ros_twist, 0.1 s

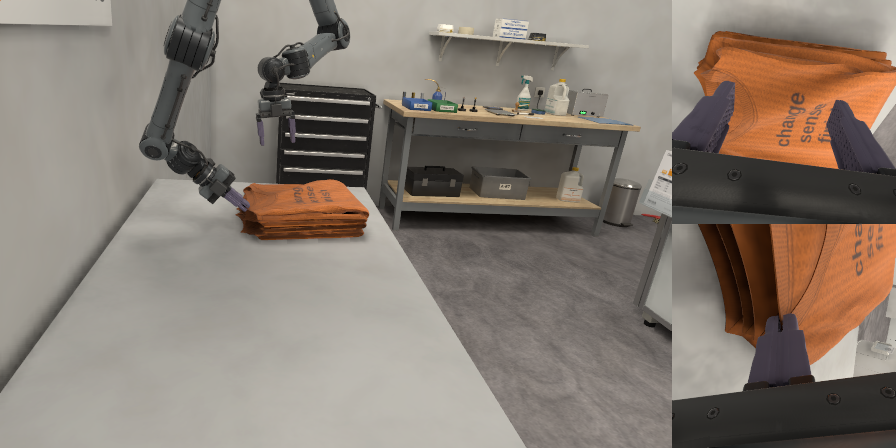R 10 -107 880, 70 31 -64, 58 26 77, 2. L 46 112 1029, 12 4 -99, 92 37 13, 84. Base. Camera 405 -1418 1344, -9 93 -35, 99 13 8

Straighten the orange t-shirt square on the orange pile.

right_twist: {linear: {x: 0.000, y: 0.000, z: 0.000}, angular: {x: 0.00, y: 0.00, z: 0.00}}
right_gripper: {position: 0.000}
left_twist: {linear: {x: -0.141, y: -0.069, z: -0.050}, angular: {x: 0.14, y: -0.36, z: -0.11}}
left_gripper: {position: 0.073}
cmd_vel: {linear: {x: 0.000, y: 0.000}, angular: {z: 0.00}}
